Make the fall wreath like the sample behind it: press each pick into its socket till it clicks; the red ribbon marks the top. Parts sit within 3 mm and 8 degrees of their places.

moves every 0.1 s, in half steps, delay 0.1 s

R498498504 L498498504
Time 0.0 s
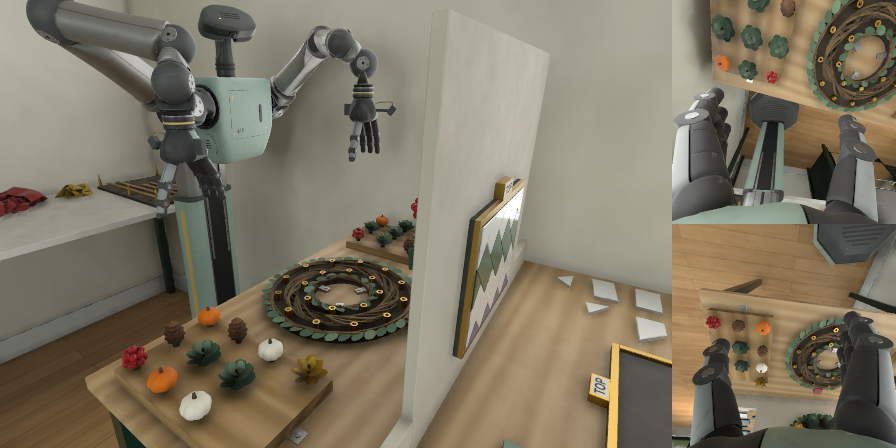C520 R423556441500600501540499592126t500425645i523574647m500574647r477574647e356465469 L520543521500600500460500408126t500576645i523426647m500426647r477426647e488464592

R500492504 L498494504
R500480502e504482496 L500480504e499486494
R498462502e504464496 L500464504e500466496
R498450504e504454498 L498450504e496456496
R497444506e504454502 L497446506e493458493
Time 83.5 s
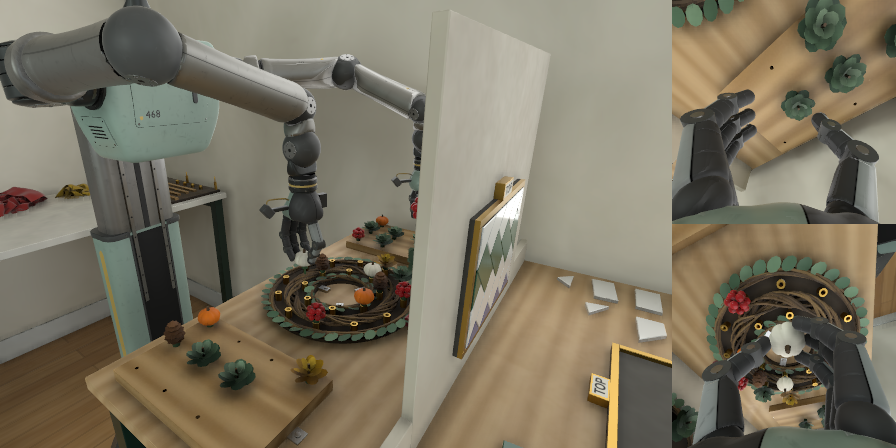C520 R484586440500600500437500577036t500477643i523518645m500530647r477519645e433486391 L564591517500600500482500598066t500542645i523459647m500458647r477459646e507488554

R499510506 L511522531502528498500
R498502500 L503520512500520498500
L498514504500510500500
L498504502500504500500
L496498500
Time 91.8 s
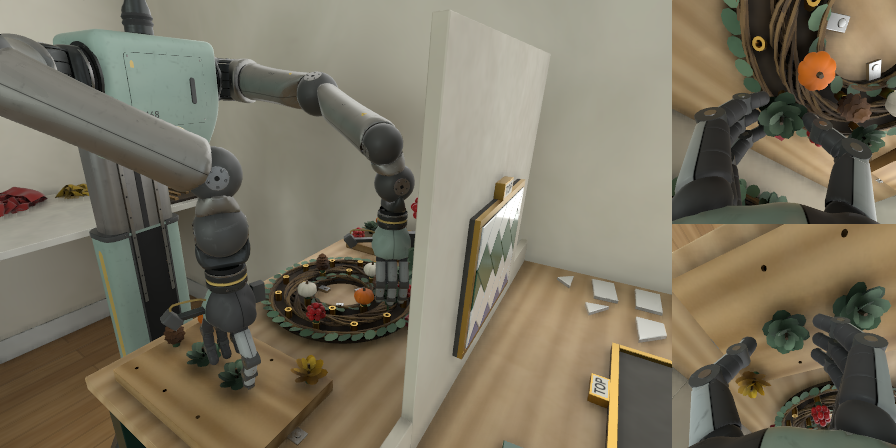C520 R460606373500600501437500577066t500458645i523541646m500541647r477540647e399493360 L529602425500600500501500600048t500531644i523475646m500465647r477473646e488504483

R498506504 L495510506t500474492m500524494r500515495e493512493
Le498506498
hold
L497498506
hold
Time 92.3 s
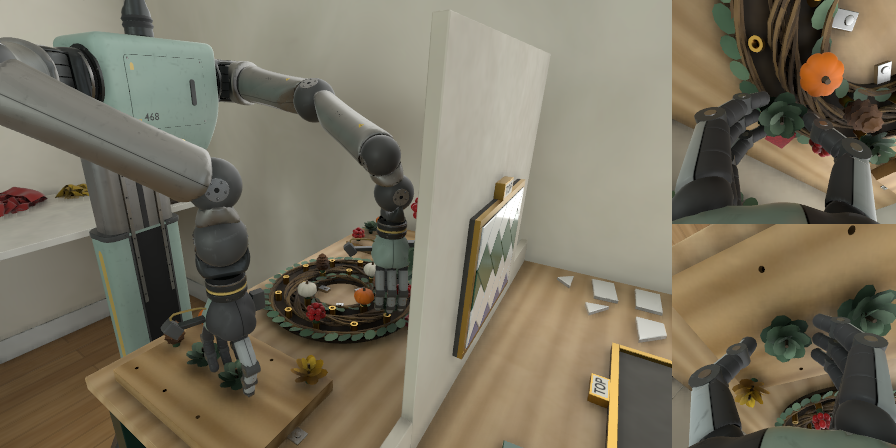C520 R460608373500600500437500577066t500458645i523541646m500541647r477540647e399495360 L529605425500600500501500600048t500531644i523475645m500465647r477474646e487506482

L497512506t500472491r500514496
Rt500501500i500499500m500499500r500499500 L497526506
Rt500505500i500495500m500495500r500495500 L495524506
Rt500508500i500492500m500492500r500492500 Lt500471489m500520496r500512497
Rt500511500i500489500m500490500r500490500
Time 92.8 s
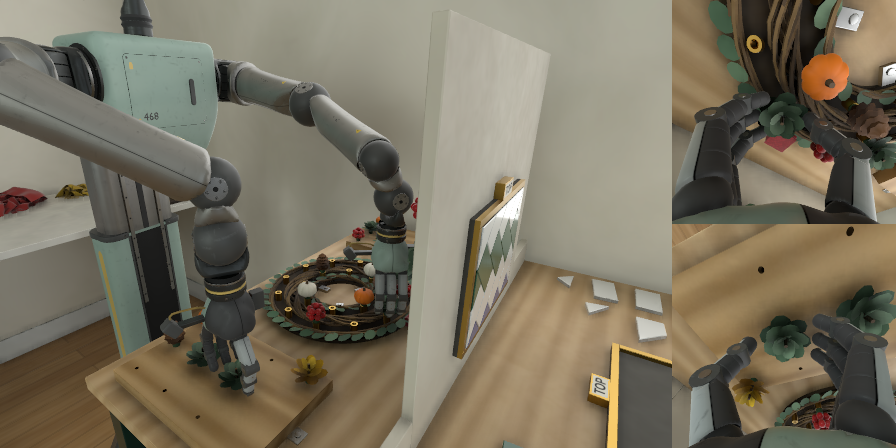C520 R460608373500600500437500577064t500459645i523539646m500540647r477539647e399495360 L529607425500600500501500600048t500531644i523476645m500465647r477474646e485509480

Rt500512500i500489500m500489500r500489500
Rt500505500i500498500m500497500r500498500
R502500502t500515496i500495498m500491498r500494498 L499514508
Rt500526491i500491497m500484496r500490497
Rt500528490i500488497m500481496r500488497
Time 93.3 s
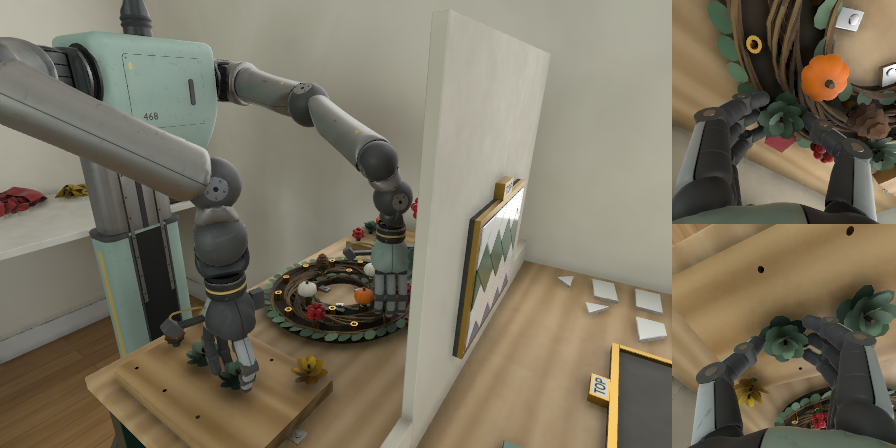C520 R460608373500600500437500577050t500468645i523529646m500535647r477529646e399495360 L529608425500600500501500600048t500530644i523475645m500465647r477473646e484509480

Rt500529489i500486497m500476494r500485496 L499506508
Rr500484496 L499496506
L499494506
Rr500485496 L499494506t500471489i500511497m500522495r500514496
hold
